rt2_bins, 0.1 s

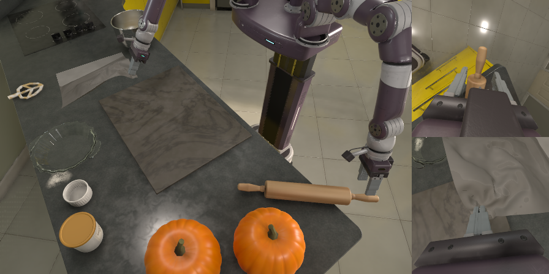R 619 -301 152, 53 -9 -84, -17 -99 1, 2. L 261 660 93, 13 29 -95, 66 69 30, 58. Camera 893 683 880, -34 -51 -79, -80 60 -4

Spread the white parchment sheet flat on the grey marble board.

0 128 128 128 128 128 128 251 128 128 128 128 128 128 98
